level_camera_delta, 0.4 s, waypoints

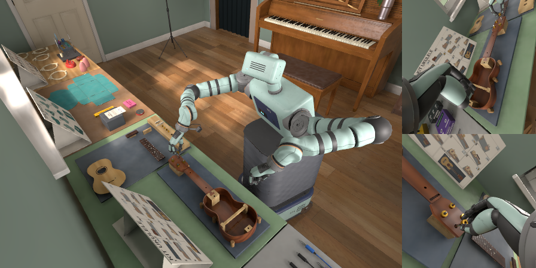R -174 892 890, 0 100 -1, -77 0 -64, 7, tips 12 29 104, 20 48 106, 5 48 105. L 160 801 610, 0 100 0, 99 0 10, 0, tips 18 -37 68, 15 -41 105, 5 -37 62. Base. Camera 1003, -4 66 75, 100 7 0

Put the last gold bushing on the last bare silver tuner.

R500510499498500498493t501509498i499495498m500497499 L500500500t501500500i500500500m500500500 B500500500
